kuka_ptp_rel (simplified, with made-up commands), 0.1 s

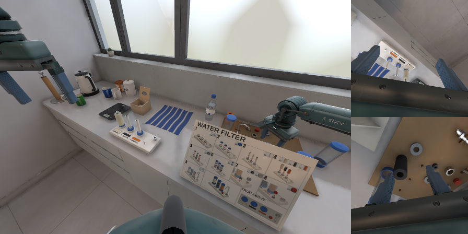R joints 93 68 -106 88 -97 78 -86, 474 -454 169, 4 -14 -99, 95 31 -1, 62. L joints 143 61 -114 103 -60 108 -138, 379 316 462, 0 0 -100, 0 100 0, 110. Torso joints 466. Base. Camera 115 -1 606, 79 -1 -62, -1 -100 0

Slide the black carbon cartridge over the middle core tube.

R: PTP_REL {A1 -0.55, A2 0.86, A3 -0.55, A4 0.45, A5 -2.27, A6 -0.58, A7 0.95}
